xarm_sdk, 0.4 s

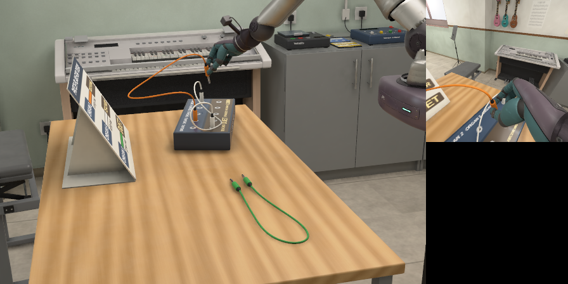R 507 -531 201, 56 -8 -82, 11 -98 17, 1, tips 15 36 123, 16 59 125, 7 45 62, -10 43 56, -22 42 50. Base. Camera 872 1288 615, -19 -92 -34, -98 21 -3
arm.set_servo_cartesian([507.1, -531.2, 201.1, 168.2, -32.6, 13.0])
arm.set_gripper_position(11)
arm.move_thumb(15.0, 36.0, 123.2)
arm.move_index(15.8, 59.1, 124.5)
arm.move_middle(6.9, 45.3, 62.1)
arm.move_ring(-10.0, 43.3, 55.7)
arm.move_little(-22.0, 42.3, 50.3)
base.move(0.0, 0.0, 0.0)

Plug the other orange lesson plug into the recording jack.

arm.set_servo_cartesian([471.1, -567.5, 153.8, 181.6, -41.8, -12.2])
arm.set_gripper_position(0)
arm.move_thumb(16.5, 50.0, 118.3)
arm.move_index(18.0, 45.3, 119.5)
arm.move_middle(6.8, 44.6, 62.4)
arm.move_ring(-10.2, 43.5, 55.7)
arm.move_little(-21.4, 41.6, 50.2)
base.move(0.1, -0.1, 0.0)
